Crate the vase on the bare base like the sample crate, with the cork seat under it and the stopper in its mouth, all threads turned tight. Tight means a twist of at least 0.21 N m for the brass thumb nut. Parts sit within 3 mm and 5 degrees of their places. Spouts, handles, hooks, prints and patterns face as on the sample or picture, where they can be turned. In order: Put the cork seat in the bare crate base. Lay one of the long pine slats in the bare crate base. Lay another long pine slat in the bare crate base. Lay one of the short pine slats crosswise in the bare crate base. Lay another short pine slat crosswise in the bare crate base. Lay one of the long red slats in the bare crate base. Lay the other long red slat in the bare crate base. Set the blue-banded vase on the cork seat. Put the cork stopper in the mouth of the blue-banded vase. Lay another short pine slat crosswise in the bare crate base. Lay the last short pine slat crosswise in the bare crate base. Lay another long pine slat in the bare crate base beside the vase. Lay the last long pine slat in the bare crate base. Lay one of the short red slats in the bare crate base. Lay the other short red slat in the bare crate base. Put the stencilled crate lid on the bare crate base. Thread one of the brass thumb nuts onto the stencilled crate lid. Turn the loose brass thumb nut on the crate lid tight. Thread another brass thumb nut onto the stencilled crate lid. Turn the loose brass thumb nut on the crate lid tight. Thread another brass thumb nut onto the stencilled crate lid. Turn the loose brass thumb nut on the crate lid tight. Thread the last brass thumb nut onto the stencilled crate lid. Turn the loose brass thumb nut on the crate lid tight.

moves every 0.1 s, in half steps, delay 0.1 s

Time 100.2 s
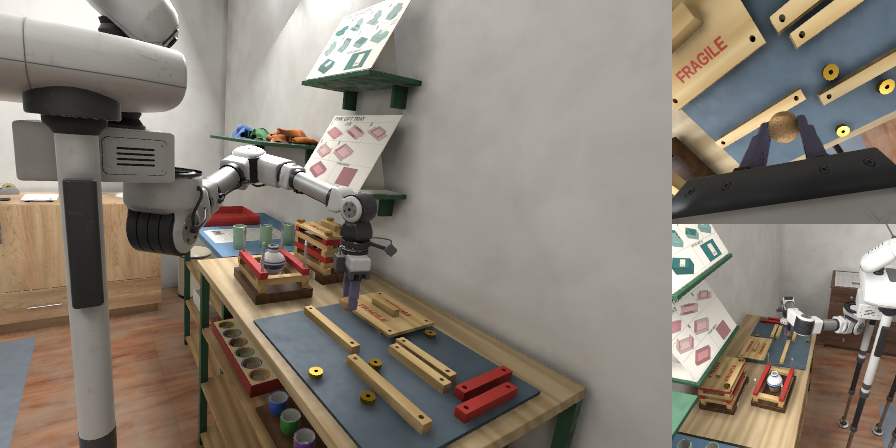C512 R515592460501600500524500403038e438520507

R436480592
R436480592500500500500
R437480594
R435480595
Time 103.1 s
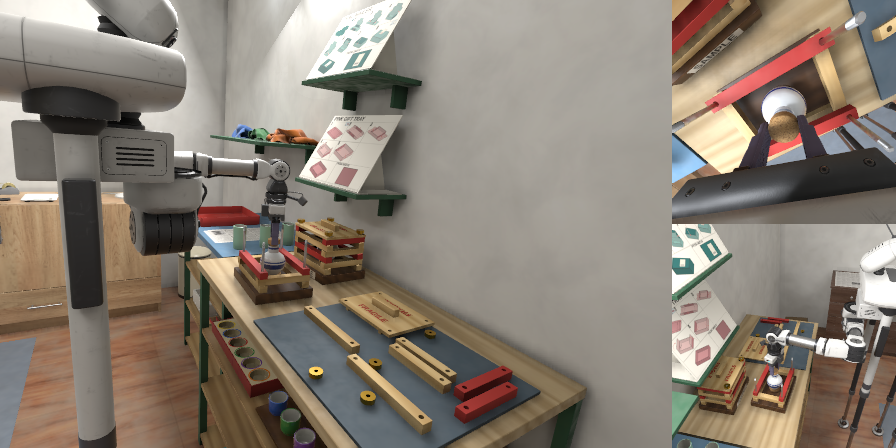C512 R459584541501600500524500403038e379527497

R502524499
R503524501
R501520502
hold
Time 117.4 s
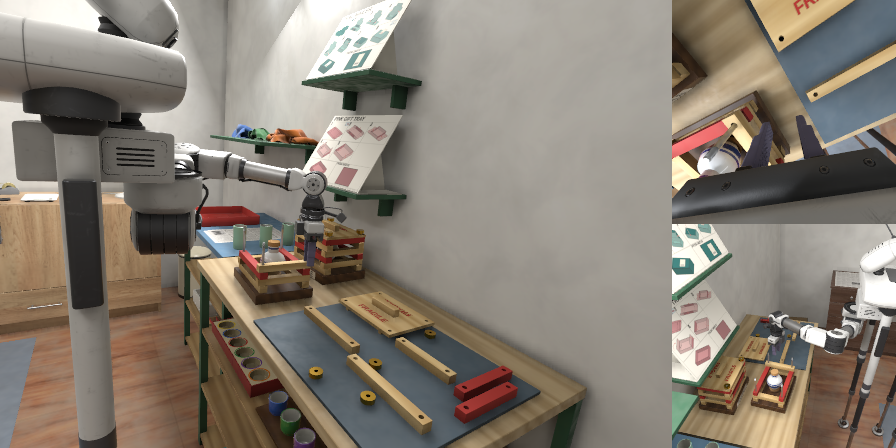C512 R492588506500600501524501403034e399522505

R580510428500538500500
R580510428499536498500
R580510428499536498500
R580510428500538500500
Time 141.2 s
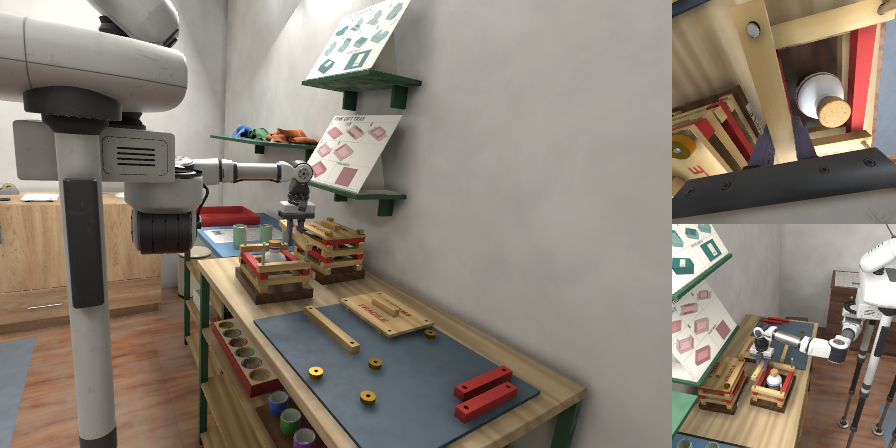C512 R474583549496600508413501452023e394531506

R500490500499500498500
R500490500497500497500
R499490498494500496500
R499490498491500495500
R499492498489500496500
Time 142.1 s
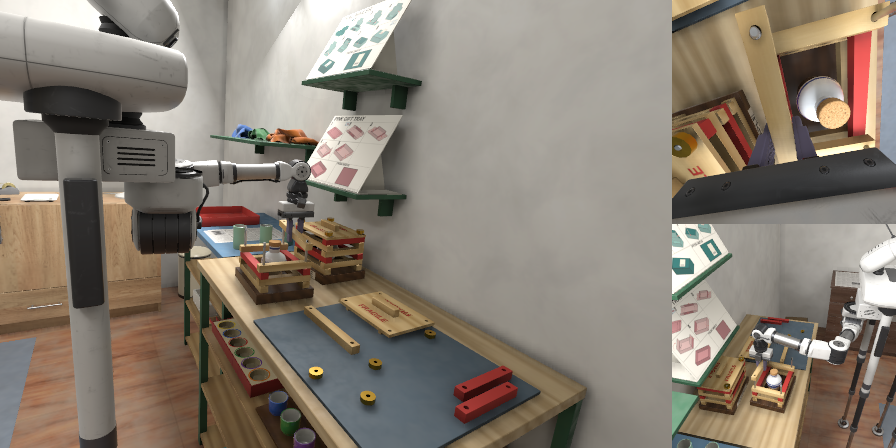C512 R474583549501600500413501451023e394533506

hold
hold
R497494499
R497496499
R497498499
R497498499500500500515
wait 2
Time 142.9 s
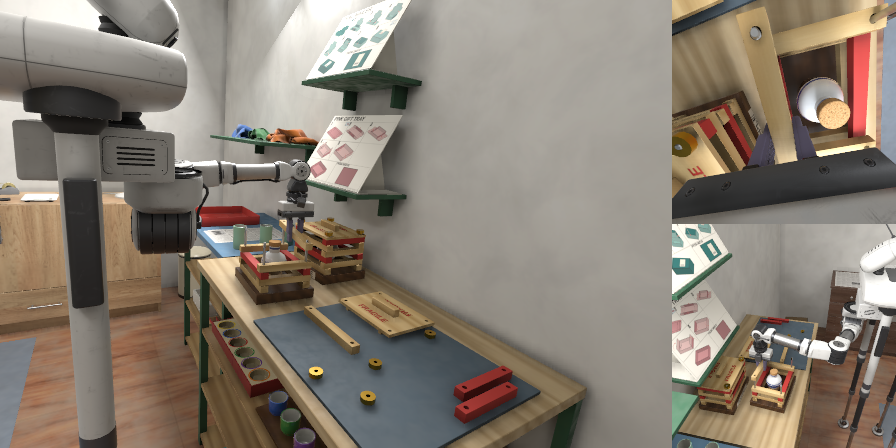C512 R474583549501600499413501451023e394534506

hold
hold
hold
R499504503
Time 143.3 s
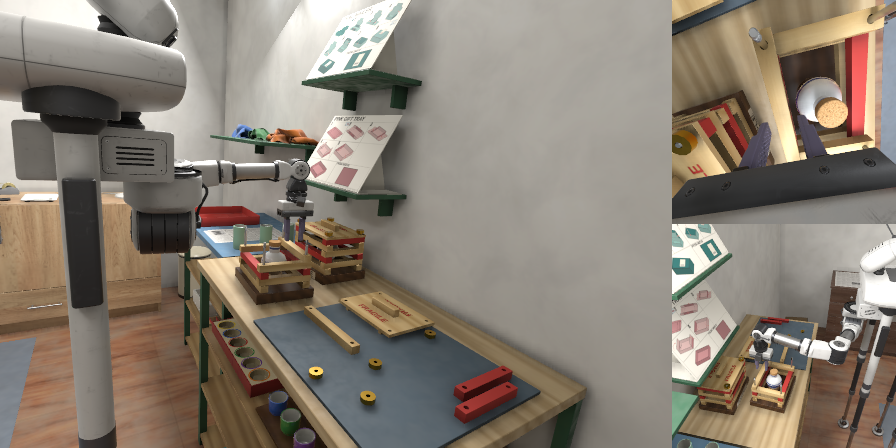C512 R474582549501600499413501451038e394533506

R493498510503500501500
R489494520
R482488530506500504500
R479486538509500505500
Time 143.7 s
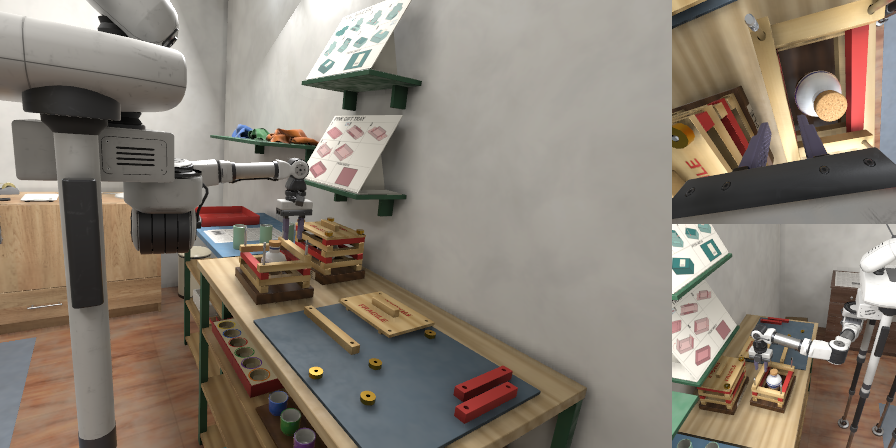C512 R472581553500600501413501451038e394532506

R477484541509500505500
R477484541508500503500
R480486535506500504500
R484490529506500504500
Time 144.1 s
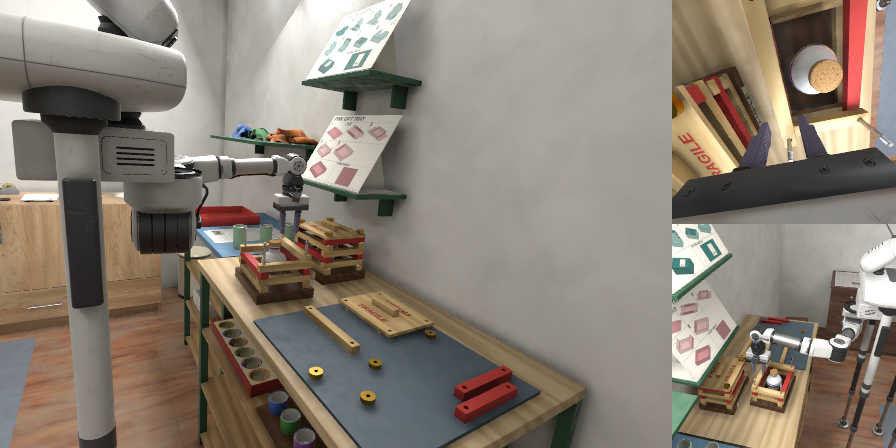C512 R468578560498600507413501451038e394530506

R492494517
hold
hold
hold
R506498484
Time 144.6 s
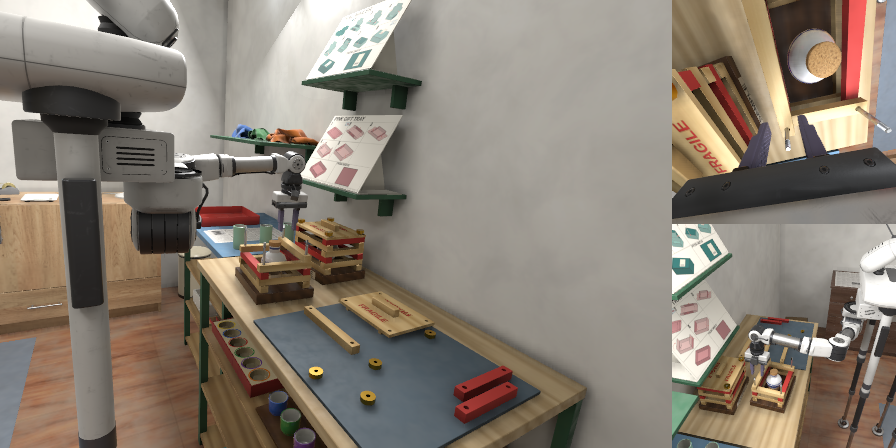C512 R466577563496600509413501451038e395529506

R515494465500500500496
R528488440499498498500
R538486418497498499500
R544484402497498499500
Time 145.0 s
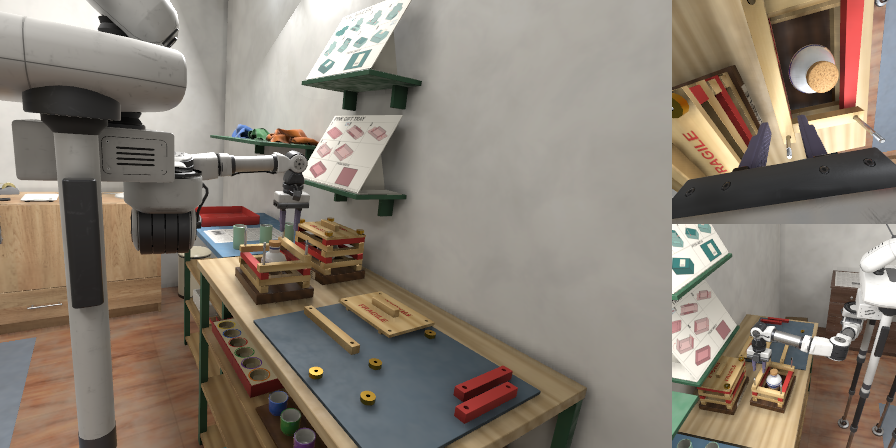C512 R469576556497600509413501451038e394528505

R547482398497498499500
R545484399497498499500
R542488407495498498500
R534494428
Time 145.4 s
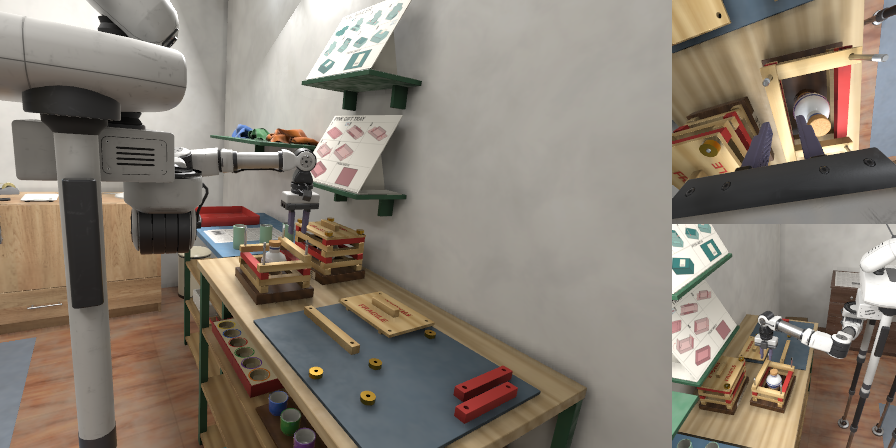C512 R480572533497600507414501450034e395524504

R523498448
R521504454497498499500
R526512445
R536526427497498499500
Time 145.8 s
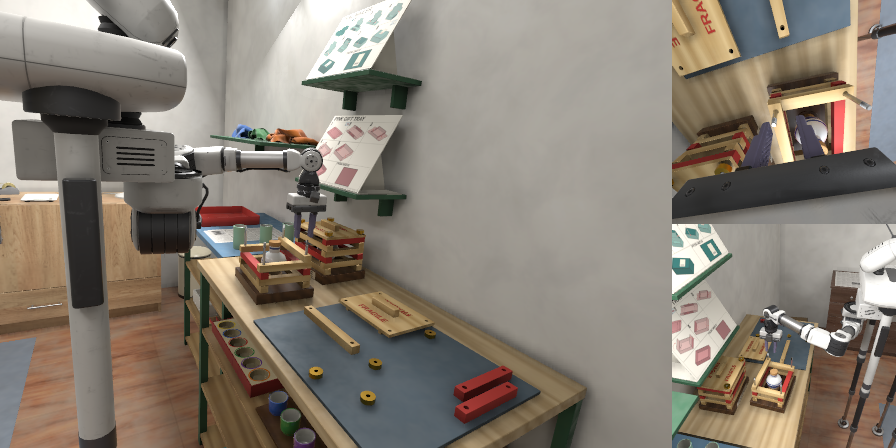C512 R484572523498600505414501449034e396524505

R540538412497498499500
R541544405497498499500
R543548404497498499500
R544548406497498497500
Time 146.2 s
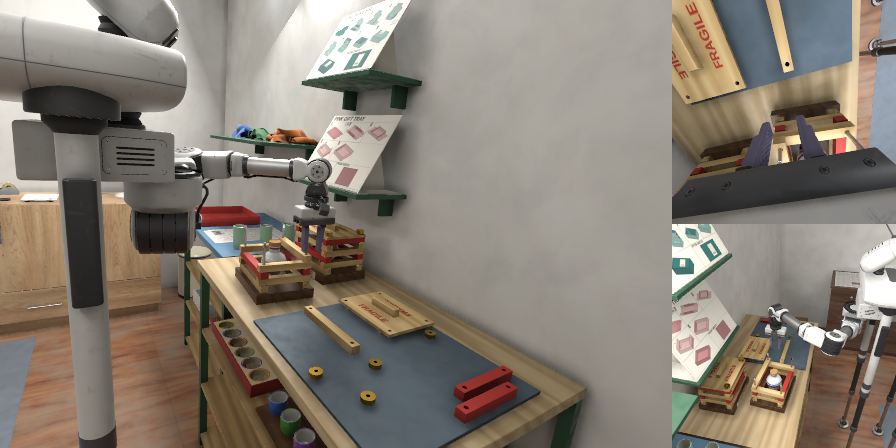C512 R492579506498600504415501447034e402525507

R544550406
R542548407497498497500e565526513
R542550407
R540554412497498499500
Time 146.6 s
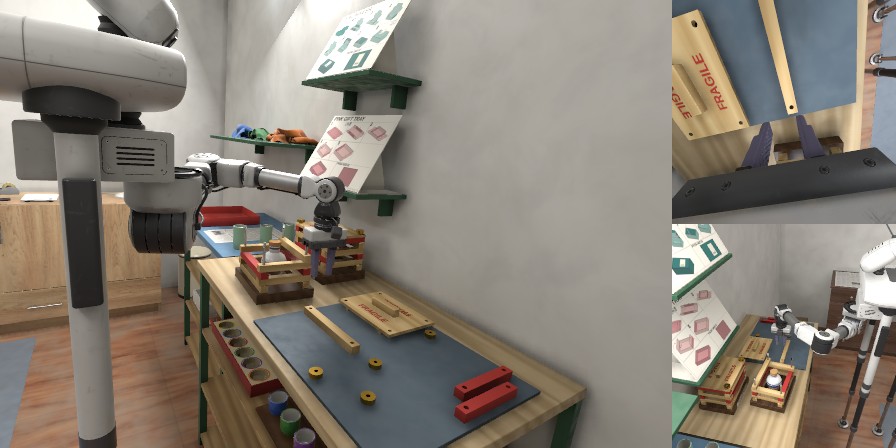C512 R502591484499600502416501446034e418530510

R534560424497498499500
R521554449
R511540475
R503520492
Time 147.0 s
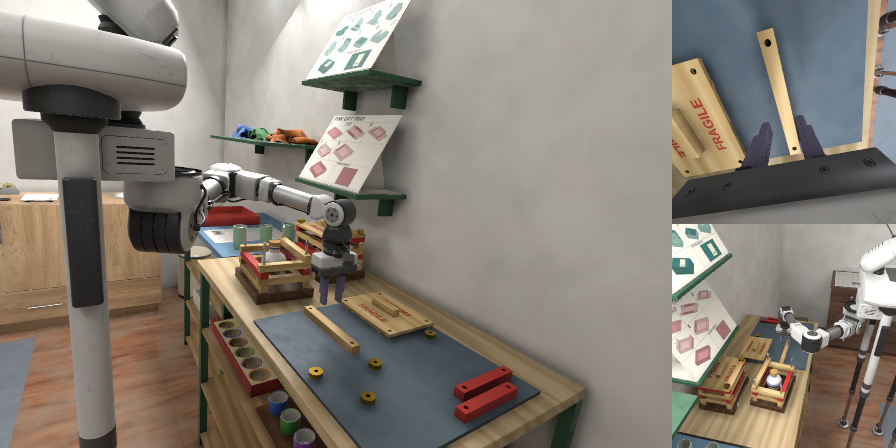C512 R508601471500600501417500445034e427534511

R501508497
hold
hold
R501516502
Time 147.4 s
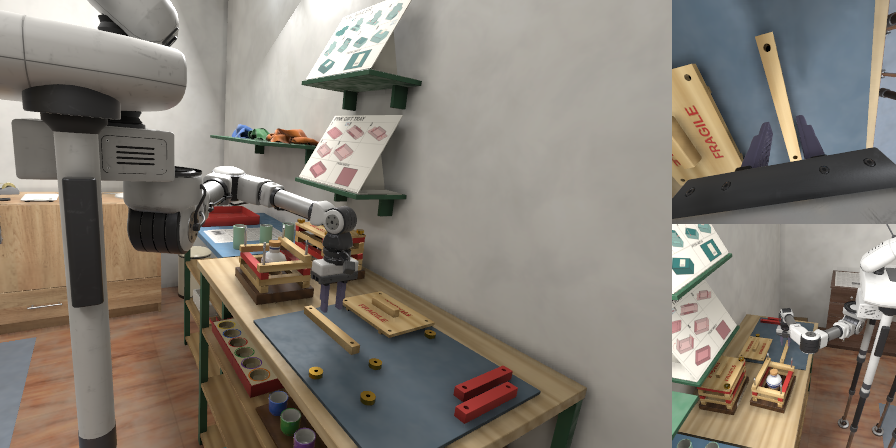C512 R508604470500600501417500445034e428536511

R501534502
R498550501
R498556501499500498500
R500550500
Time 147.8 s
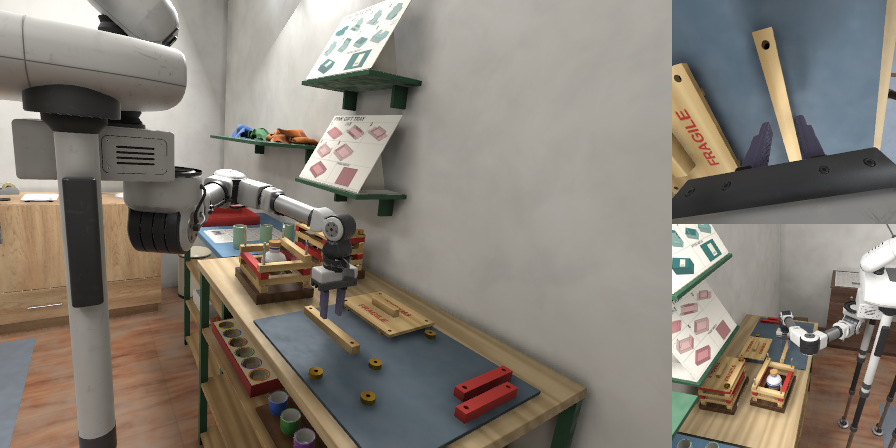C512 R508610470500600501417500445034e429538511

R501536502500500500480
R500520500
R500510500
hold
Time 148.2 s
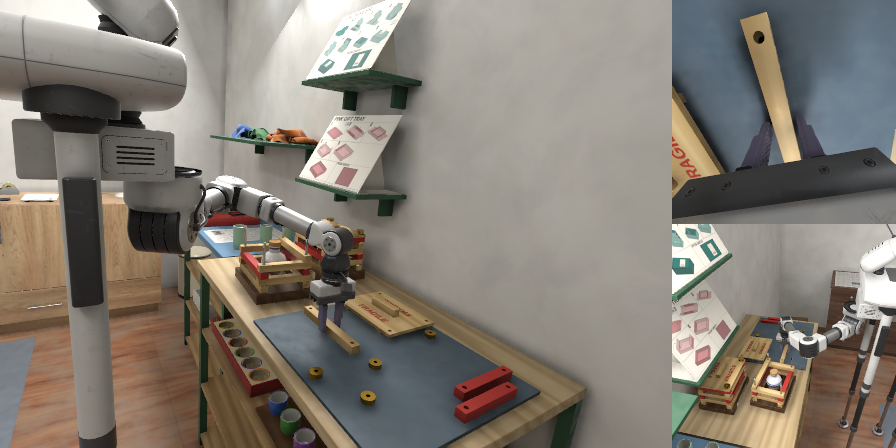C512 R508618471500600500417500445034e429543512

hold
hold
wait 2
R500484500
R495466504
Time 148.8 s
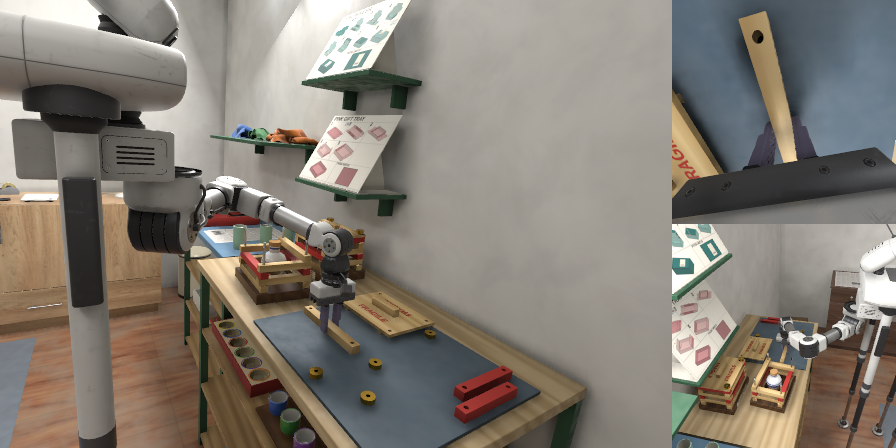C512 R508619471500600500417501445023e429543512

R482442519
R465428535
R451420548500502500500
R444424556e415468490
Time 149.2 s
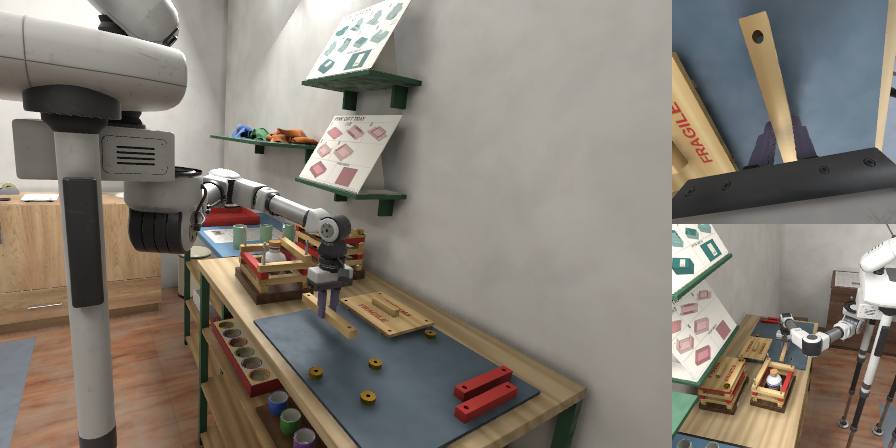C512 R505608474501600501416501445023e423537511

R441426559500502500500
R439428560500502500500
R435432561
R432438565501502502500
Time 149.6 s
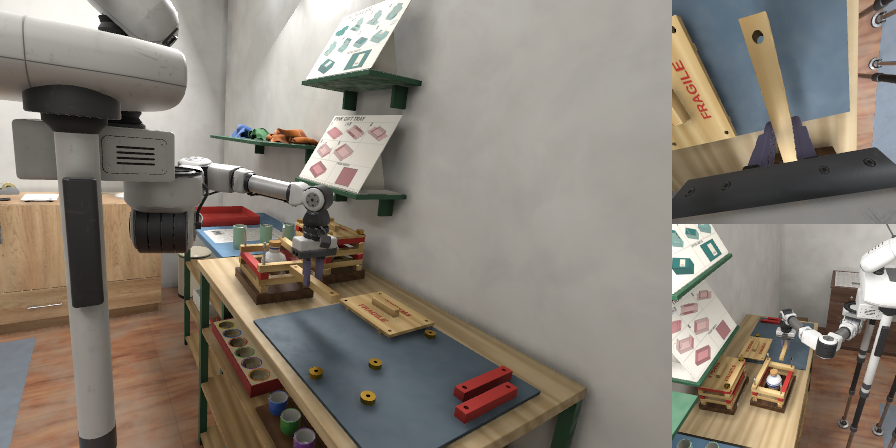C512 R493592486501600500416501446023e404530508

R432444569501504502500
R430448570
R429450571500502500500
R429454571500502500500
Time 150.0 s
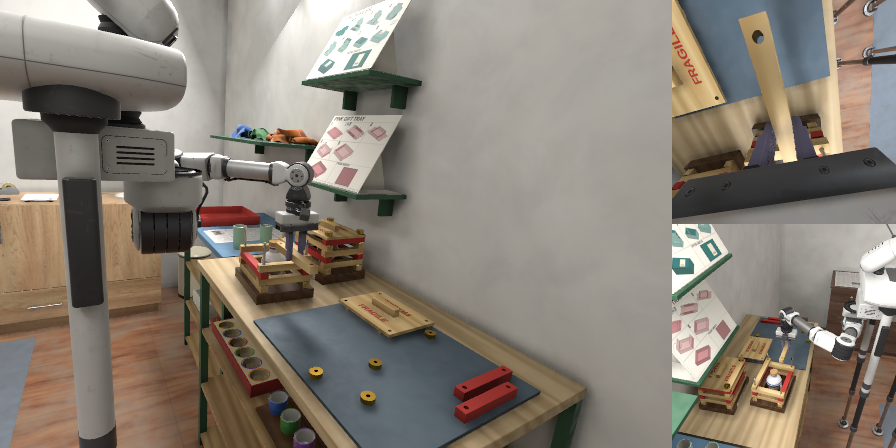C512 R478580500501600500414501448023e387526502

R427460572
R424466575501502502500
R422472576501504502500
R422480576
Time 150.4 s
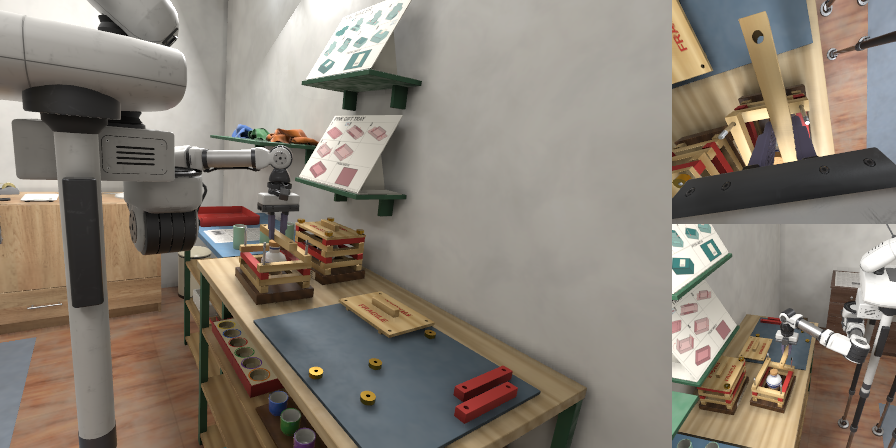C512 R463571515501600500414501450023e375526495

R428492574500502500500e466492472
R433504567500502500500e473482473
R454516544e481492482
R477524523e490506493
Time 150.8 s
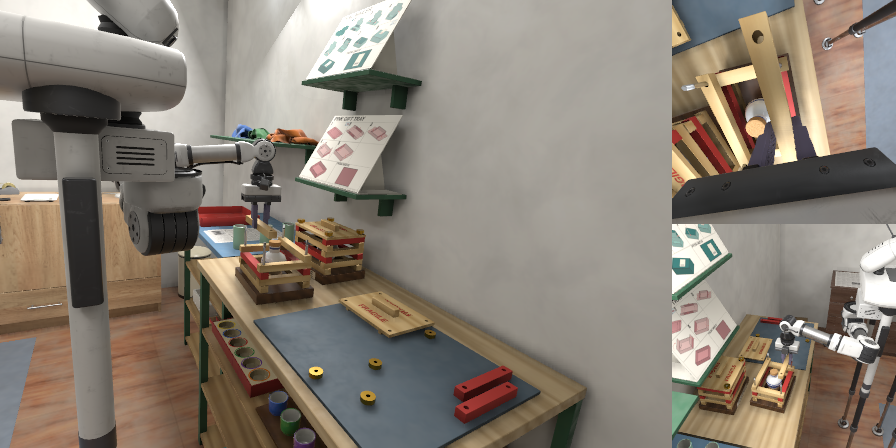C512 R448569530501600500413501451023e367525489

R492520508
hold
hold
hold
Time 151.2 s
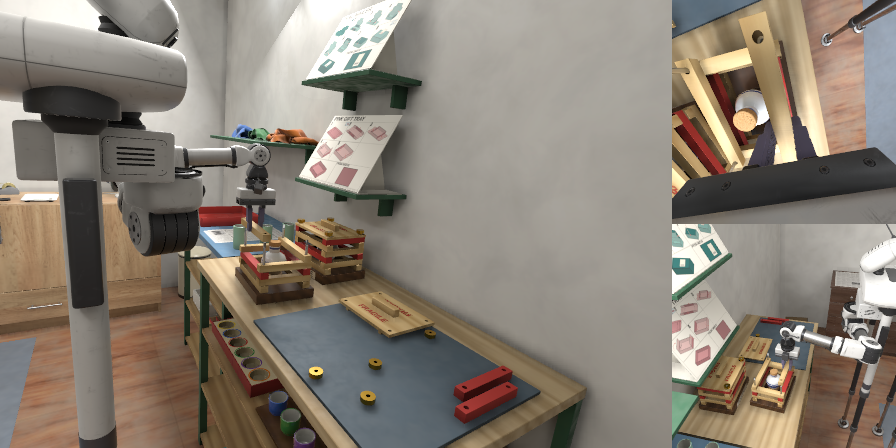C512 R444573533501600500412501452023e366526488

R502502499
R502506499
R500510500
R500512500
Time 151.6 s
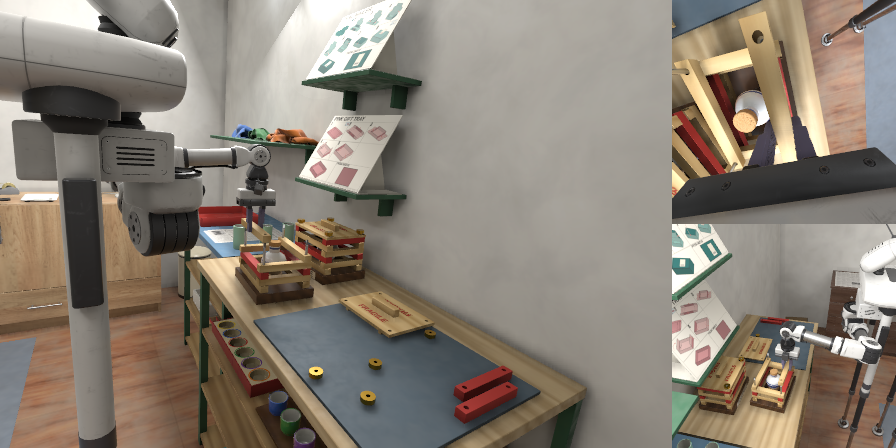C512 R445573533501600500412501452023e366526488

R500510500
hold
hold
hold
R500506500500502500500
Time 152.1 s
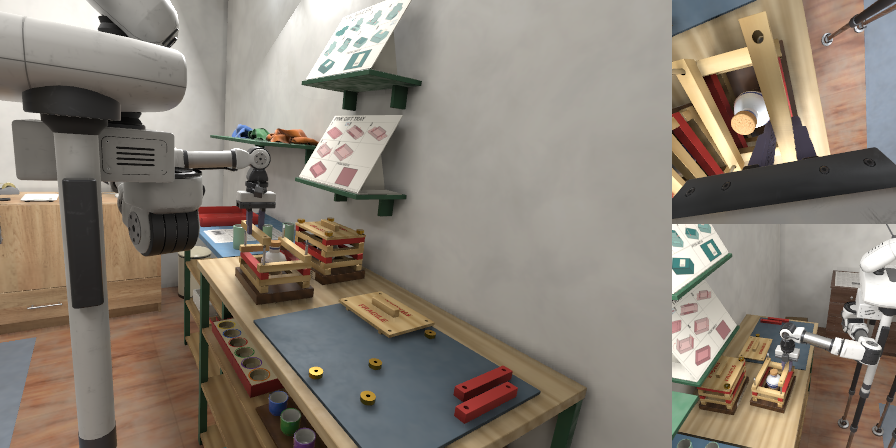C512 R445575533501600500412501452023e366527488

R500514500
R500528500
R500542500
R500556500
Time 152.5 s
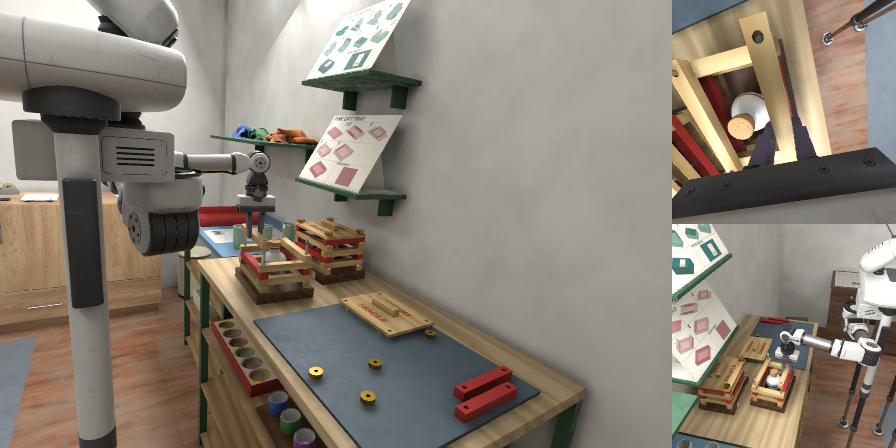C512 R445581533500600500412501452023e365530489

R500560500
R500548500
R500528500500500500511
R500512500
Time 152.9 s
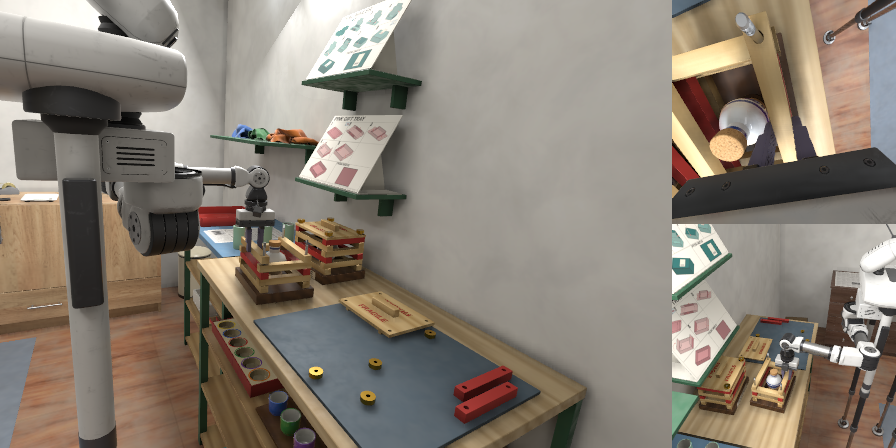C512 R444590533500600500412500452023e365534489

R500504500
hold
hold
hold
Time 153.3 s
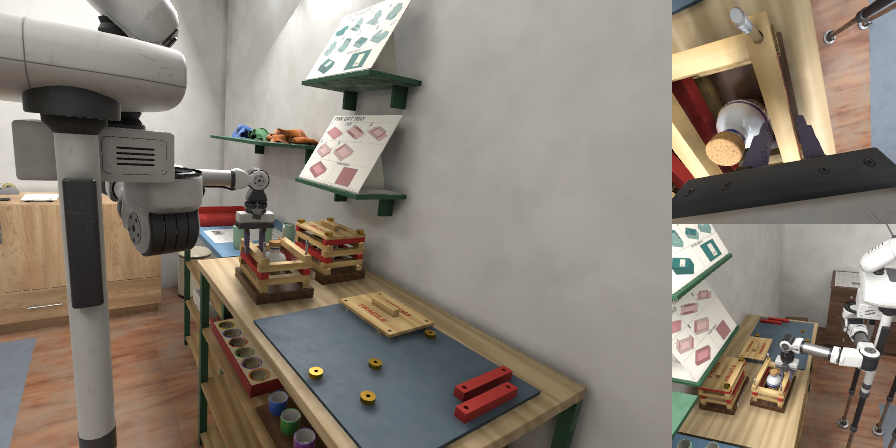C512 R444591533500600500412500452034e365535489

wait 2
R500484500
R502466499
R508444494501496502500
R520434485501492502500
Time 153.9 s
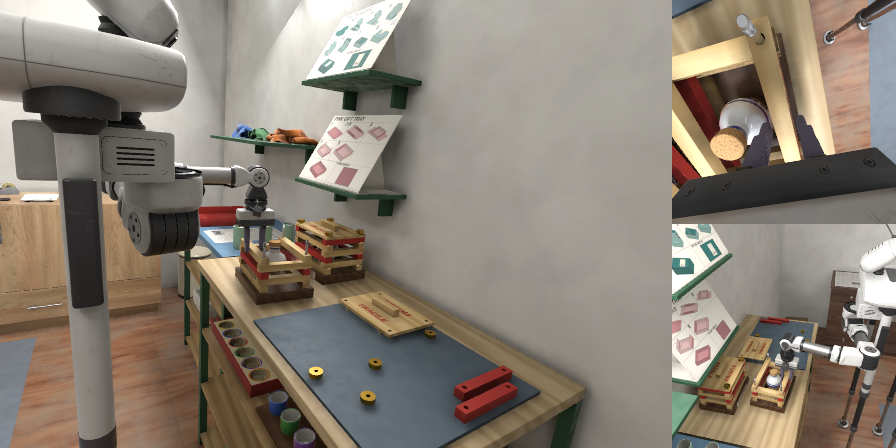C512 R445588533501600500412501452034e365533489

R545438469500486500500
R567454453500480500500
R573466448500478500500
R567472453500478500500
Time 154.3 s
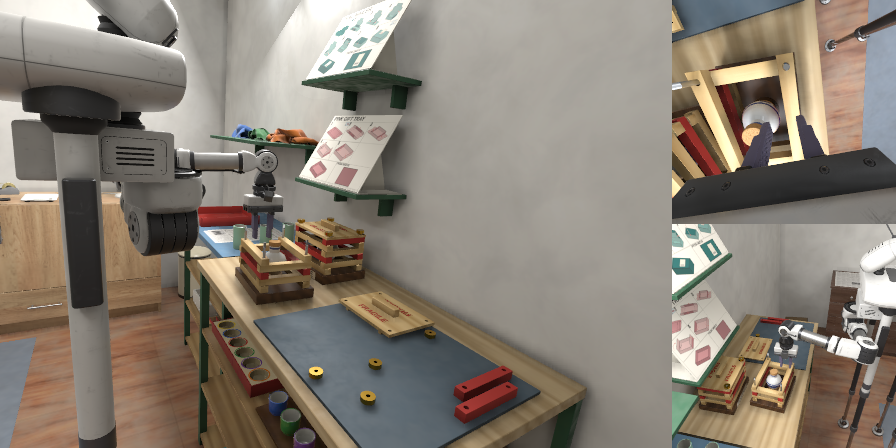C512 R455575526500600501418500442034e372524492

R550482465497484499500
R538494472497488499500
R545504469500486500500
R564510456500480500500
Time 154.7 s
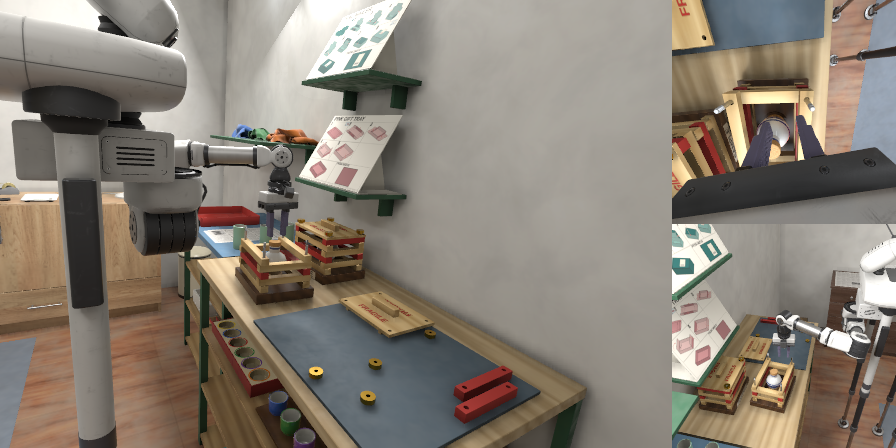C512 R465572518500600500426500433034e379520496

R580514445500476500500
R586518438500472500500
R590518436500472500500
R590516436499472498500
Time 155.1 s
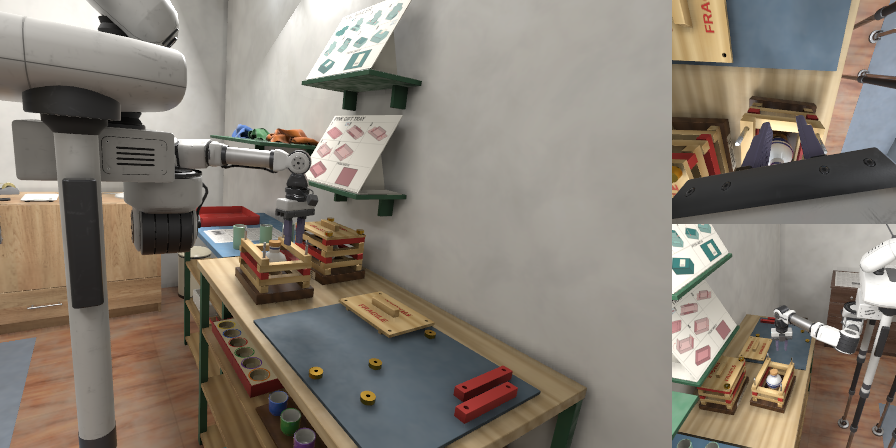C512 R482575507499600500439500421034e394517502

R592518435499472498500
R592518435500470500500e596506525
R592516437500470500500e601522525
R591518438499472498500
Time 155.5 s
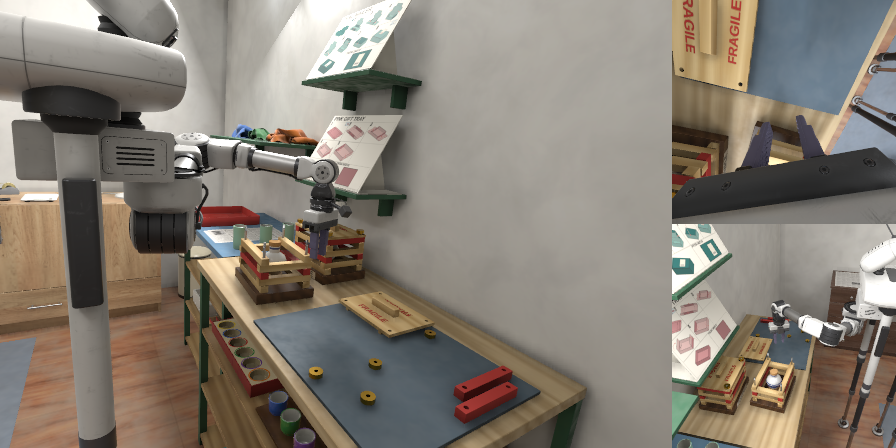C512 R501579493500600500456500410034e414517507

R590518436499472498500
R590516436500472500500
R592518435500472500500
R592518435502472499500
